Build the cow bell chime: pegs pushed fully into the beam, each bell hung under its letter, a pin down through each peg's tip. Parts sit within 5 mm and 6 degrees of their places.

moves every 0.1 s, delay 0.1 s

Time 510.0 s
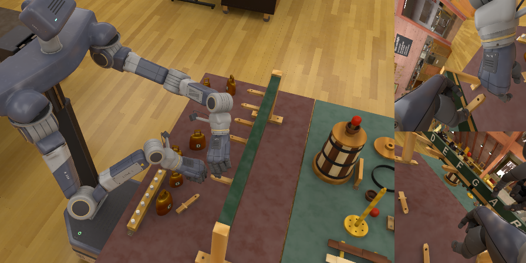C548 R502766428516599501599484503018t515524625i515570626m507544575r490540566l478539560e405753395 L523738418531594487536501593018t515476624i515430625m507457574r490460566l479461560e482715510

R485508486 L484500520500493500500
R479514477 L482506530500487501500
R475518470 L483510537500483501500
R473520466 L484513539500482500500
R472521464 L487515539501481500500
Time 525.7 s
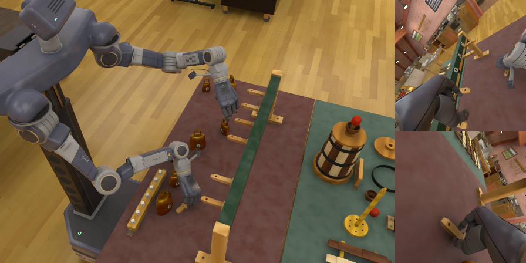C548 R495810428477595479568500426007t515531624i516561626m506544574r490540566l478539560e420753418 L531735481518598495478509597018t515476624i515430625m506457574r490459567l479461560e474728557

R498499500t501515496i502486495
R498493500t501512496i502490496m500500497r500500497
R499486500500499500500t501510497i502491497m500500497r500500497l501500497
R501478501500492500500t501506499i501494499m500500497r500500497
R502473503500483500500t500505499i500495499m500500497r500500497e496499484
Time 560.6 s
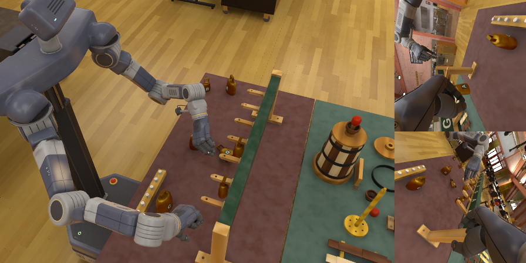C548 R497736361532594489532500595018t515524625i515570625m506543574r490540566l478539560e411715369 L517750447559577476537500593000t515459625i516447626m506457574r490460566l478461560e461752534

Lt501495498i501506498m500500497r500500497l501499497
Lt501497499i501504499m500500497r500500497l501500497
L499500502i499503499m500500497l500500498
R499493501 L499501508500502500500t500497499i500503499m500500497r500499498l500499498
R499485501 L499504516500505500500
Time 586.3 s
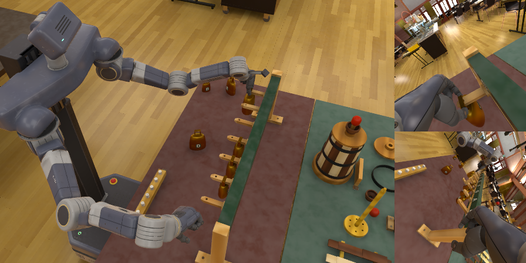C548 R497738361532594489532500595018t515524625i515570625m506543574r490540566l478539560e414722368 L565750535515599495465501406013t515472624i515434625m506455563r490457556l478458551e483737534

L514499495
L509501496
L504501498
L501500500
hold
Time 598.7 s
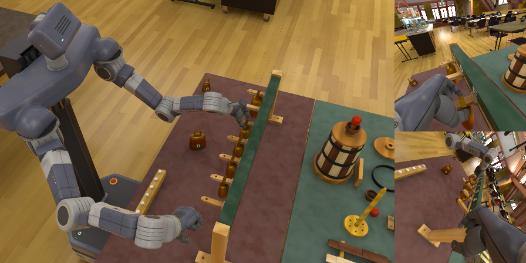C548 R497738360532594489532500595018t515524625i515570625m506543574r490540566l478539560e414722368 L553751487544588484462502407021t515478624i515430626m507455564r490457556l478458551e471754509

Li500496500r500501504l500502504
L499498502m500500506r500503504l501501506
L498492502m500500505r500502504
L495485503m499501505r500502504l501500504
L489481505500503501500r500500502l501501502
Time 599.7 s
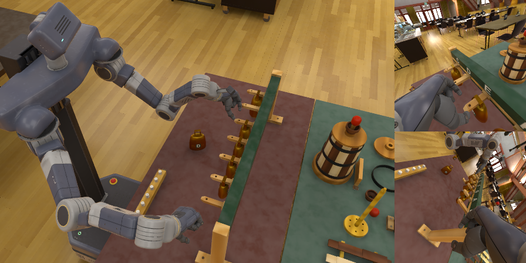C548 R497738360532594489532500595018t515524625i515570625m506543574r490540566l478539560e414722368 L540743494534592478442502419025t515481624i516426626m506457574r490460566l478461559e470758515

L480526519504517506500
L482530516504517505500
L483531514504517504500
L481530513504517504500
L477528511505517504500
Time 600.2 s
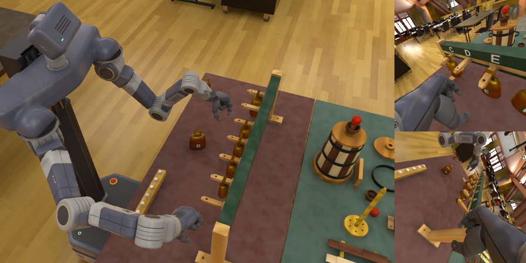C548 R497738361532594489532500595018t515524625i515570625m506543574r490540566l478539560e414722368 L530757502519595476421501439025t515481624i516426626m506457574r490460566l478461559e460769525

L474525509505517504500
L469519507505517503500
L466513506505517503500
L465507504505517503500
L466503502505516502500
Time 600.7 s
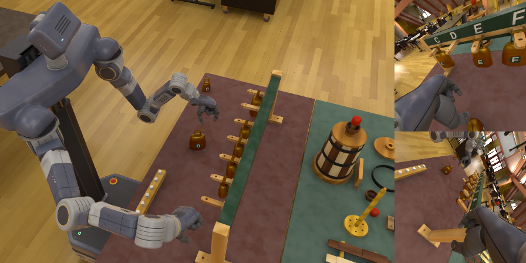C548 R497738361532594489532500595018t515524625i515570625m506543574r490540566l478539560e414722368 L512768506506598482404500471025t515481624i516426626m506457574r490460566l478461559e443780531

L473501501504512501500
L482500500503508501500
L491499500
hold
L499500501
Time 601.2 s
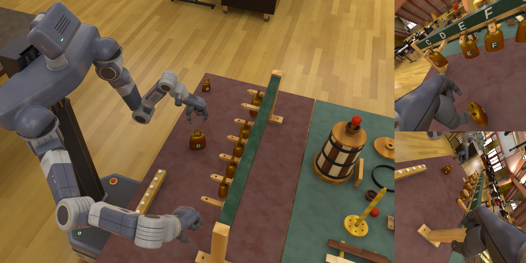C548 R497738361532594489532500595018t515524625i515570625m506543574r490540566l478539560e414722368 L503768506502599486401500484025t515481624i516426626m506457574r490460566l478461559e439782532

hold
L499501501
L499506501
L499513501
L500523501
L500529501
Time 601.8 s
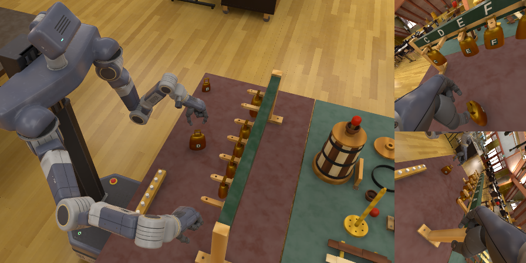C548 R497738361532594489532500595018t515524625i515570625m506543574r490540566l478539560e414722368 L503773506502599486401500484025t515481624i516426626m506457574r490460566l478461559e435783532

L499528501
L499523500t500496500i500504500
L499516500500500500500i500505500
L499510501t500496500i500505500
L500505501t499496501i499505500
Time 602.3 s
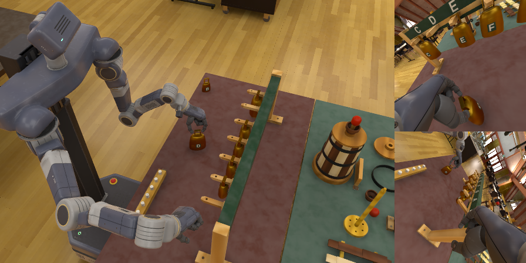C548 R497738361532594489532500595018t515524625i515570625m506543574r490540566l478539560e414722368 L503785506502599487401500484020t515478624i516429626m506457574r490460566l478461559e422786532

Li499505500
L499500501t500496500i500506500
Lt500494500i500507500
Lt500498499i500503499
Lt501493498i501507498m500500499r500499499
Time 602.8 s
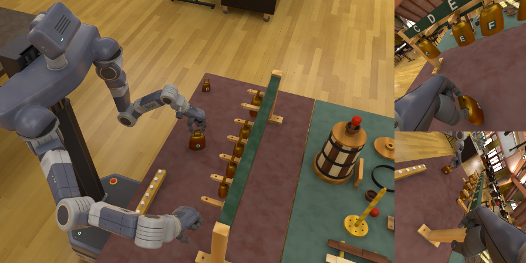C548 R497738361532594489532500595018t515524625i515570625m506543574r490540566l478539560e414722368 L503786506502599486401500484014t515475625i515434626m506457574r490460566l478461559e421786532

Lt501487496i502512496m501500497r500500497l501500497
Lt501483496i502515496
L499498501i502515495m500500497r500500497
L499492501m500500497r500500497l501500498
L501485501499499500500t502485496m500500497r500500497l501500498
L507480502499494500500m500500497r500500497l500500498
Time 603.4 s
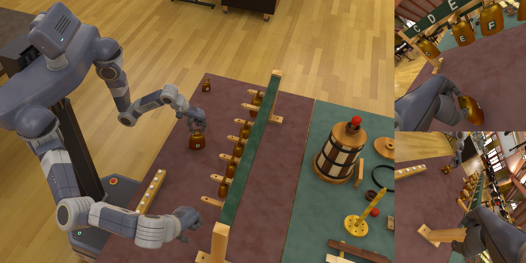C548 R497738361532594489532500595018t515524625i515570625m506543574r490540566l478539560e414722368 L503785506502599487401500484013t514474624i515435625m506457570r490460562l479461556e422786532

L515478503500488500500m500500497r500500497l500500498
L522478504500483500500e543489501
L527480505500481500500i502514496m500500497r500499498l500499498
L529482507500481500500
L529482507500481500500
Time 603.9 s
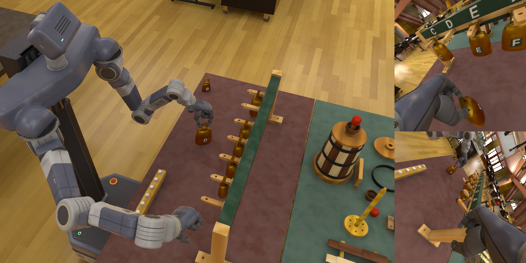C548 R497738361532594489532500595018t515524625i515570625m506543574r490540566l478539560e414722368 L513775507505599487408499461013t515474625i515435625m507457566r490460559l479460553e440781532

L528480507500481500500m500499498r500499499l500499499
L528479507501481499500
L527479507501480499500
L526479508500480500500m500499499r499499499l500499499
L525477508500481500500
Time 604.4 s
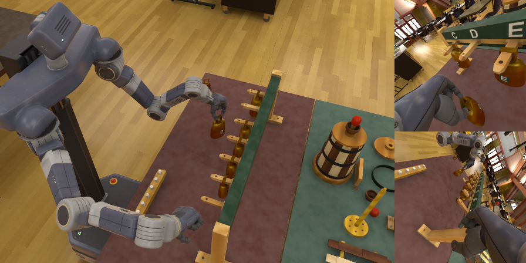C548 R497738361532594489532500595018t515524625i515570625m506543574r490540566l478539560e414722368 L530763511510599490431500428013t515474624i515435625m507456563r490459557l478459552e462767526

L525476508500481499500e525472482
L523476508500481499500r500498499e520472474
L521477507500483499500e518472474
L516482506500487500500e514476482
L510487504500491500500e510482490
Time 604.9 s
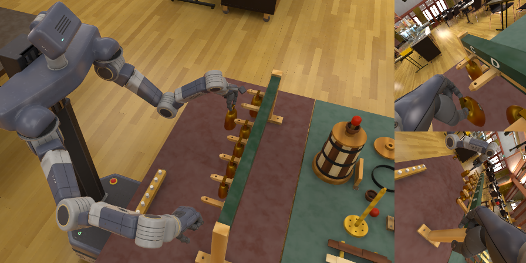C548 R497738361532594489532500595018t515524625i515570625m506543574r490540566l478539560e414722368 L543753515512599493457499410014t515473624i515435625m507455562r490457556l478458551e472755517

L504493503e505491495
L500497502
L499498501501500499500
hold
hold
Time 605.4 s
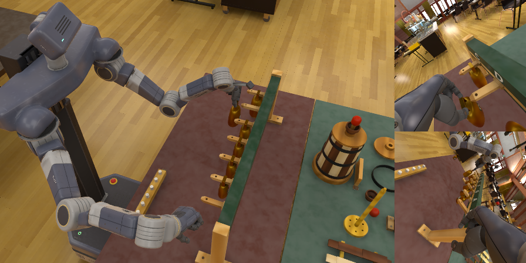C548 R497738361532594489532500595018t515524625i515570625m506543574r490540566l478539560e414722368 L546749516513599495464500407014t515473624i515435625m507455562r490457556l478458551e475751514

L504497499
L510494497500500499500
L515494495
L517497493
L518499493
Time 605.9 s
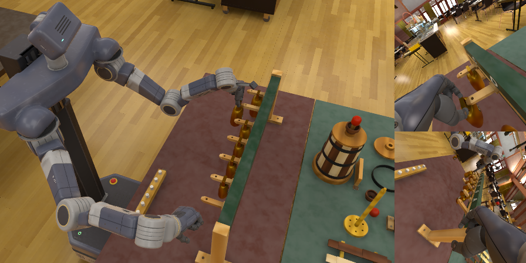C548 R497738361532594489532500595018t515524625i515570625m506543574r490540566l478539560e414722368 L551748514514599496464501407014t515473624i515435625m507455562r490457556l478458551e477745512

L518499493
L518499494
L517499494
L512501496
L507502498500500499500
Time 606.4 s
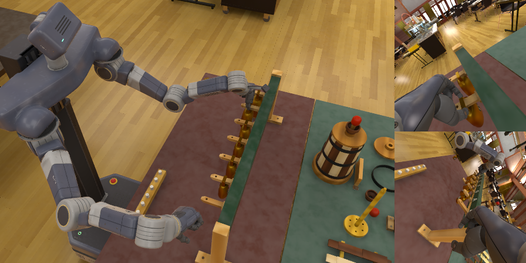C548 R497738361532594489532500595018t515524625i515570625m506543574r490540566l478539560e414722368 L560748510513599496464501407014t515473624i515435625m507455562r490457556l478458551e480738510

hold
L500500500
hold
hold
Lt500489497i502511497
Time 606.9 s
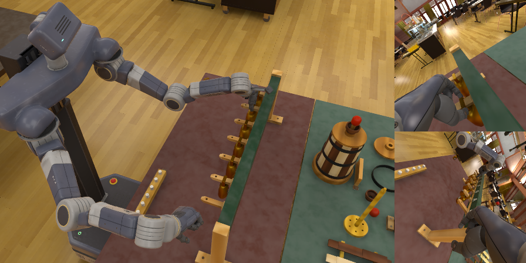C548 R497738361532594489532500595018t515524625i515570625m506543574r490540566l478539560e414722368 L563749509514599496464501407014t515473624i515435625m507455562r490457556l478458551e480737509

L498499501t500496499i501504499
Lt500501500i500499500
Lt500502500i499498500
Lt501503500i500497500
L499499501t500504500i500496500
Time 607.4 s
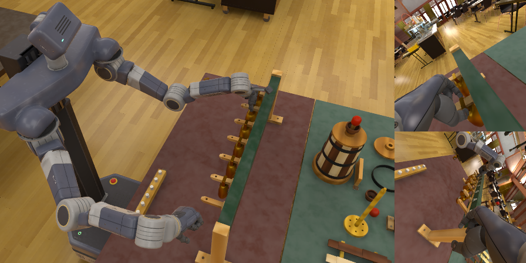C548 R497738361532594489532500595018t515524625i515570625m506543574r490540566l478539560e414722368 L563749509514599496464501407017t515476625i515433626m507455562r490457556l478458551e480737509

Lt500506500i500492500m500501505r500502504l501502503
Lt500504500i500494500m500502507r500501503l500501503
Lm500501508r500502507l500501504
Lm500500506r500501504l500501502
Lm500500505r500500504l501502504
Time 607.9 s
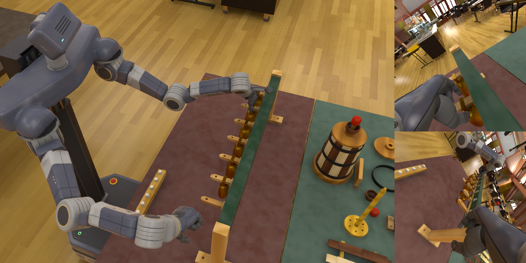C548 R497738361532594489532500595018t515524625i515570625m506543574r490540566l478539560e414722368 L563749509514599496464501407025t515481624i515425626m507456570r490459561l478459555e480736509

Lr500500502
Lr500500502l501501503
Lr500500502
Lr500500502l500500502
L498498502r500501501
L497491502r500501501
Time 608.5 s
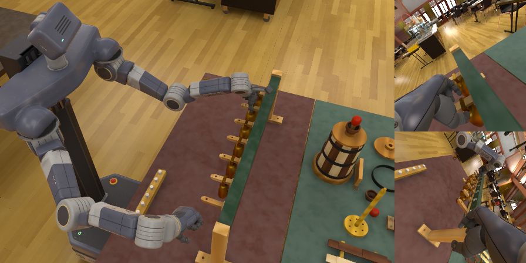C548 R497738361532594489532500595018t515524625i515570625m506543574r490540566l478539560e414722368 L563749509514599496464501407026t515481624i515425626m507457574r490459565l479461559e480736509

L494485503500500501500
L490482506501501502500
L486483511502503504500
L483487521503507507500
L482492531504510510500
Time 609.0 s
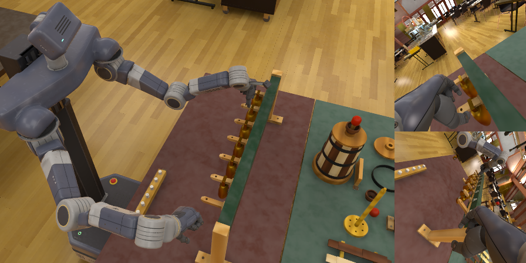C548 R497738360532594489532500595018t515524625i515570625m506543574r490540566l478539560e414722368 L558741513510600497461501408026t515481624i515425626m507457574r490460566l478461560e481736512

L484499538505512512500
L487504540506512512500
L488508540507512511500
L489510539508512511500
L490512539508512511500
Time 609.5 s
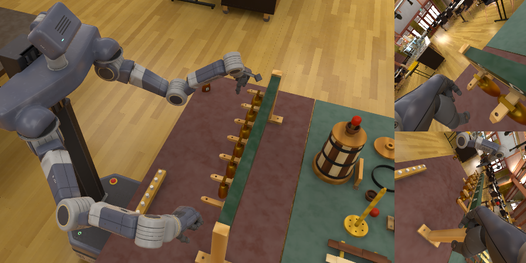C548 R497738361532594489532500595018t515524625i515570625m506543574r490540566l478539560e414722368 L550742533489599509442501419026t515481624i515425626m507457574r490460566l478461560e481742524

L489513539508512510500
L488514538509513510500
L487515537510513509500
L486515537510512509500
L485515536510512509500
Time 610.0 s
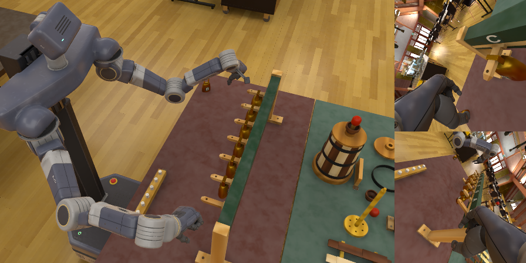C548 R497738361532594489532500595018t515524625i515570625m506543574r490540566l478539560e414722368 L543750555476592529424501435026t515481624i515425626m507457574r490460566l478461560e475752537

L484515535511512508500
L483516535511512507500
L481517536511512506500e474523522
L479518538510510506500
L477519540507507504500
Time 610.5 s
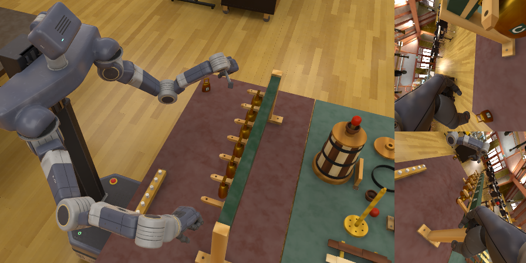C548 R497737361532594489532500595018t515524625i515570625m506543574r490540566l478539560e414722368 L534758575473580553411500454026t515481624i515425626m507457574r490460566l478461560e463764548

L476520541504504502500
L475520542
L475521541500501500500
L476521538
L479520534
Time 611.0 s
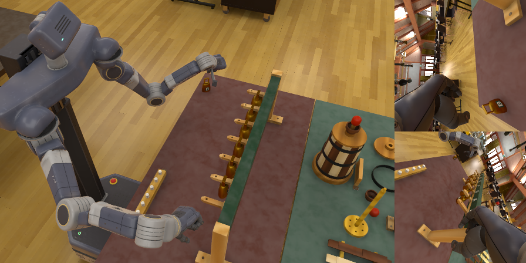C548 R497738361532594489532500595018t515524625i515570625m506543574r490540566l478539560e414722368 L523769596473577558409500459026t515481624i515425626m507457574r490460566l478461560e450772552

L485517524
L490513514
L495506506
hold
hold
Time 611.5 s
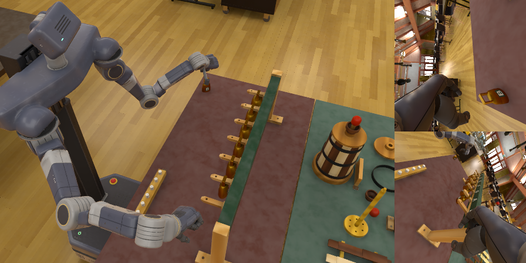C548 R497738361532594489532500595018t515524625i515570625m506543574r490540566l478539560e414722368 L516777607474577558409500459026t515481624i515425626m507457574r490460566l478461560e442776552

hold
hold
L499499499
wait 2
L499501500
L499506500
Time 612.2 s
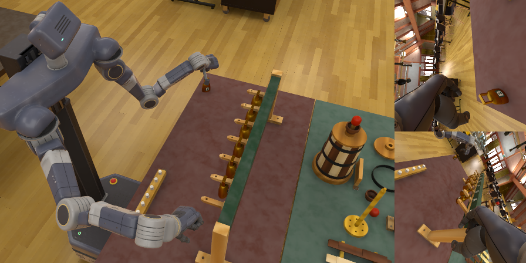C548 R497738361532594489532500595018t515524625i515570625m506543574r490540566l478539560e414722368 L516777607474577558409500459026t515481624i515425626m507457574r490460566l478461560e442777552

L499513500
L499522500
L499529500
L499528500
L499523500t500495500i500505500
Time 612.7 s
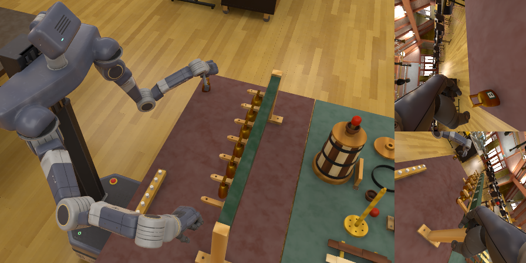C548 R497738361532594489532500595018t515524625i515570625m506543574r490540566l478539560e414722368 L516787607473577558409500459026t515481624i515425626m507457574r490460566l478461560e438779550

L499516500i500506500
L499510500t500495500i500506500
L499505500t500495500i500506500
L499502500t500496500i500506500
Lt500496500i500506500
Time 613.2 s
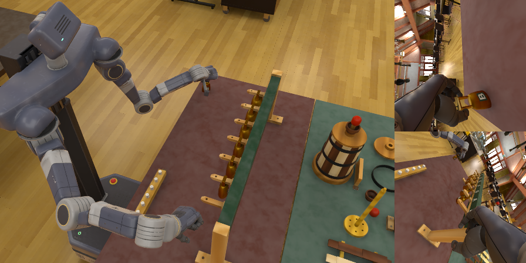C548 R497738361532594489532500595018t515524625i515570625m506543574r490540566l478539560e414722368 L516794607474577558409500459016t515475625i515433626m507457574r490460566l478461560e435780548

Lt500497499i500504499
Lt501492498i502509497m500500498r500500498l500499498
Lt501486496i502514495m500500497r500500497l501500497
Lt501485496i502514496m500500497l501499497
Li502514496m500500497r500500497l501499497
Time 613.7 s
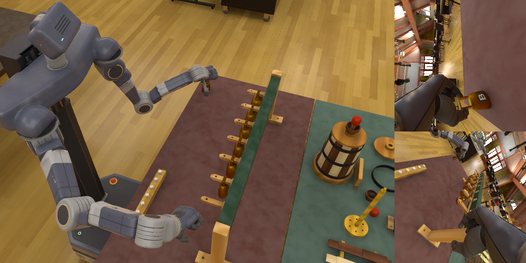C548 R497738361532594489532500595018t515524625i515570625m506543574r490540566l478539560e414722368 L516794607474577558409500459013t515474624i515435625m507456572r490460564l479461558e435780548

L499498500m500500497r500500497
L499492500m500500497r500500497l500500498
L499486499501501500500m500500497r500500497l500500498
L501484489501503500500
L503485475500507500500m500500497r500499497l500499498
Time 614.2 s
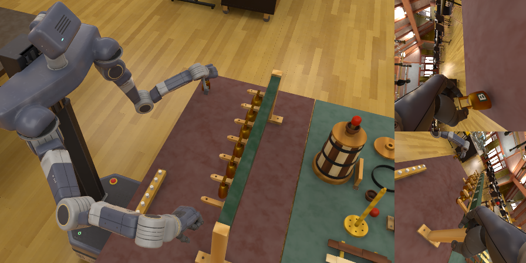C548 R497738361532594489532500595018t515524625i515570625m506543574r490540566l478539560e414722368 L516791606474576559408500460013t515473624i515435625m507456567r490460560l479460554e436780548

L504487461500511500500
L505490451500515500500m500500497l500499498e491505493
L505492446500517500500m500499498r500499498
L504493446499517500500
L503494446499518500500
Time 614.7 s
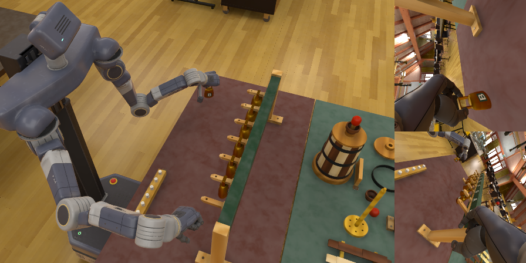C548 R497738361532594489532500595018t515524625i515570625m506543574r490540566l478539560e414722368 L520785579492576564401500487013t515473624i515435625m507456563r490458556l478459551e431783543

L503494446500518500500r499498499
L502494446500517500500
L501494446500517501500
L500493447499518500500
L499493447499518500500
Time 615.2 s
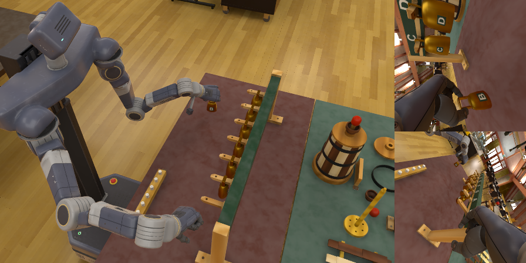C548 R497738361532594489532500595018t515524625i515570625m506543574r490540566l478539560e414722368 L522781549513576563402500521013t515473624i515435625m507455563r490457556l478459551e428784539

L497493447500517500500
L497492447500517500500
L496492448499518500500
L495491448500518500500e511497501
L494491448500517500500
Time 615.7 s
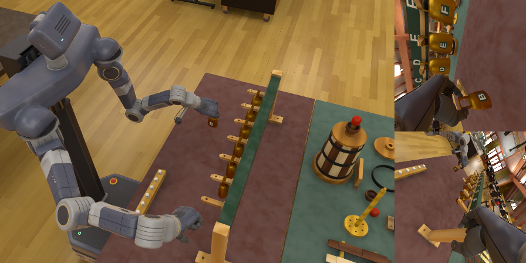C548 R497738361532594489532500595018t515524625i515570625m506543574r490540566l478539560e414722368 L521777520533576555415500552013t515473624i515435625m507455563r490457556l478459551e431784537

L493491448499517500500
L493490448499518500500
L492490449500518500500
L491490449500518500500
L490489449499517500500
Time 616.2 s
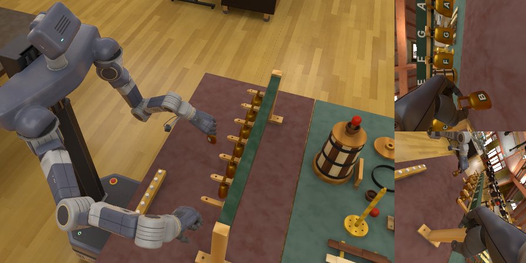C548 R497738361532594489532500595018t515524625i515570625m506543574r490540566l478539560e414722368 L518773493548576543434499575013t515473624i515435625m507455563r490457556l478459551e438782536

L490488449499517500500
L490488450500518500500e526488492
L489488450500518500500
L488488451499518500500
L488487451499518500500
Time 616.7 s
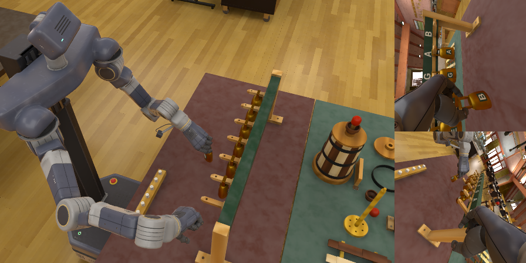C548 R497738360532594489532500595018t515524625i515570625m506543574r490540566l478539560e414722368 L513766462560576523465499594013t515473624i515435625m507455563r490457556l478459551e453775529

L488487451500518500500
L487487451499518500500
L487486451499518500500
L487486452499517500500
L487485452499517500500
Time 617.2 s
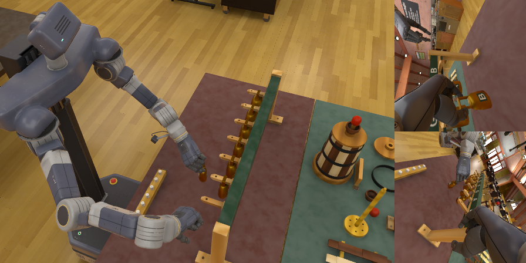C548 R497738360532594489532500595018t515524625i515570625m506543574r490540566l478539560e414722368 L506759433564577502497499600013t515473624i515435625m507455563r490457556l478459551e463765518

L488485452500518500500t502486496
L488485452500518500500
L489485454499517500500
L491486457499516500500
L496488468499512500500
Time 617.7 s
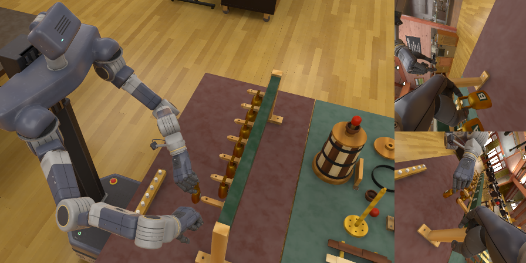C548 R497738360532594489532500595018t515524625i515570625m506543574r490540566l478539560e414722368 L501752408562577484526499597013t516473624i515435625m507455563r490457556l478459551e468755506

L500491480499507500500
L501495491499504500500
hold
hold
hold
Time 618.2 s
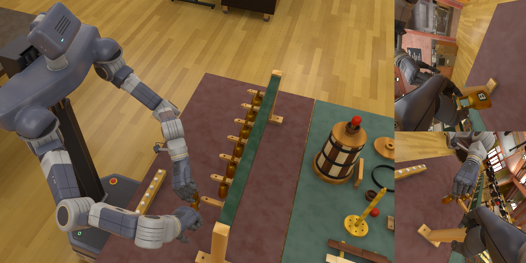C548 R497738360532594489532500595018t515524625i515570625m506543574r490540566l478539560e414722368 L500750400560577477536500593013t516473624i515435625m507455563r490457556l478459551e470749499

hold
hold
L500500503
hold
hold
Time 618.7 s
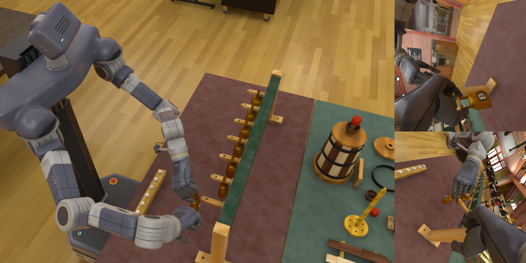C548 R497738360532594489532500595018t515524625i515570625m506543574r490540566l478539560e414722368 L501750400560577477536500593013t516473624i515435625m507455563r490457556l478459551e470749500

hold
L505499499500500499500
L511499496501501499500
L515499494
L517499494
